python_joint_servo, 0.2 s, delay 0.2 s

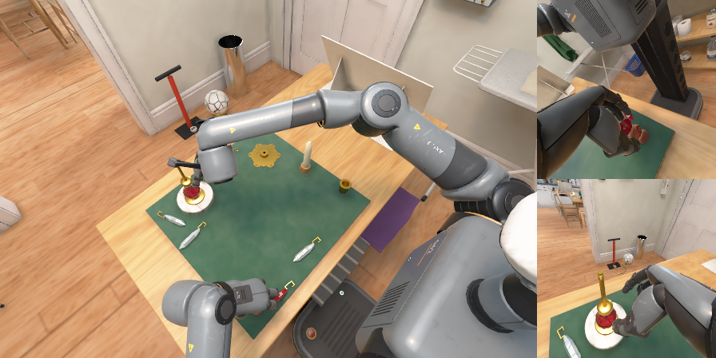R joints 110 23 -95 60 -102 69 -58, 681 108 161, 30 37 -88, 68 -73 -8, 33, tips 17 13 123, 27 80 125, 6 44 75, -13 40 67. L joints 1 77 8 138 123 -92 -67, 325 230 77, 0 0 -100, 49 87 0, 46, tips 17 -15 124, 26 -78 124, 6 -78 125, -13 -40 67. Torso joints 585. Camera 240 243 762, 39 -37 -84, -72 -70 -3
right.servo_j([1.925, 0.393, -1.665, 1.042, -1.773, 1.212, -1.012])
right.gripper.move(0.033)
right.move_thumb(0.017, 0.013, 0.123)
right.move_index(0.027, 0.080, 0.125)
right.move_middle(0.006, 0.044, 0.075)
right.move_ring(-0.013, 0.040, 0.067)
left.servo_j([0.014, 1.352, 0.131, 2.408, 2.142, -1.601, -1.173])
left.gripper.move(0.046)
left.move_thumb(0.017, -0.015, 0.124)
left.move_index(0.026, -0.078, 0.124)
left.move_middle(0.006, -0.078, 0.125)
left.move_ring(-0.013, -0.040, 0.067)
torso.move(0.585)

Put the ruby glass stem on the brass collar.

right.move_thumb(0.017, 0.012, 0.123)
right.move_index(0.026, 0.080, 0.125)
right.move_middle(0.006, 0.044, 0.074)
right.move_ring(-0.013, 0.040, 0.066)
left.servo_j([0.011, 1.350, 0.127, 2.409, 2.134, -1.597, -1.176])
left.gripper.move(0.036)
left.move_thumb(0.017, -0.020, 0.124)
left.move_index(0.026, -0.073, 0.124)
left.move_middle(0.006, -0.072, 0.125)
